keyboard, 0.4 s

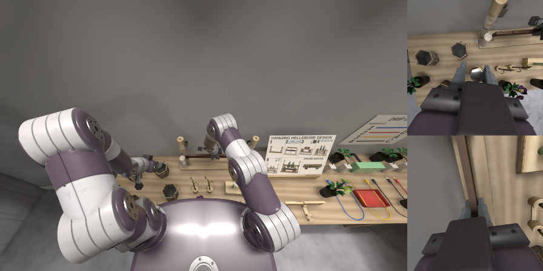R 99 832 474, 30 93 20, 0 21 -98, 16. L -250 651 324, 13 87 48, 97 0 -26, 40. Base. Head 0 52. Camera 1804, 0 79 62, 100 0 0

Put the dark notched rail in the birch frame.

R> d1 f6 s1 k1 l1 x16 L> s1
